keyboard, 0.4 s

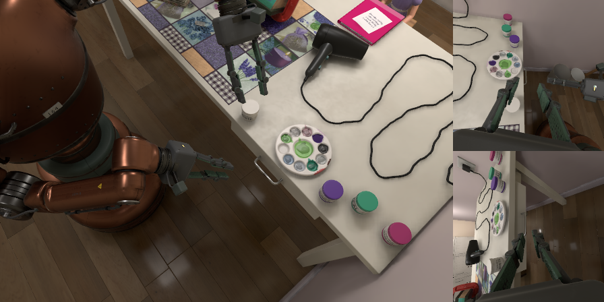R 0 748 290, 76 63 12, -43 64 -64, 21. L 70 589 444, 27 76 -59, -91 0 -41, 50. Camera 864, 1 91 42, 100 -1 0

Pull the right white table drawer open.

R> d45 f25 w15 i6 e5 j4 L> d1 f1
